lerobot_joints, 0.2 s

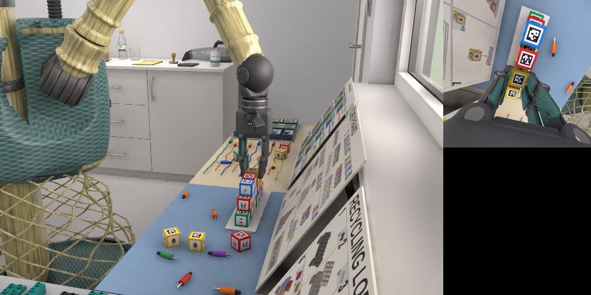R joints 149 11 -46 116 25 -37 -124, 495 -636 801, 0 -1 -100, -85 53 0, 29. Torso joints 432. Base. Camera 111 -1584 1168, 29 91 -29, 95 -30 0
{"j1.pos": 148.5, "j2.pos": 11.4, "j3.pos": -46.4, "j4.pos": 115.8, "j5.pos": 25.3, "j6.pos": -36.6, "j7.pos": -124.3, "grip.pos": 26, "t1.pos": 431.8, "forward.pos": 0.0, "left.pos": 0.0, "turn_left.pos": 0.0}

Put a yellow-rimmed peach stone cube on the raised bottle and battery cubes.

{"j1.pos": 148.0, "j2.pos": 11.6, "j3.pos": -46.5, "j4.pos": 115.9, "j5.pos": 26.1, "j6.pos": -36.3, "j7.pos": -125.1, "grip.pos": 40, "t1.pos": 431.7, "forward.pos": 0.1, "left.pos": 0.0, "turn_left.pos": 0.0}
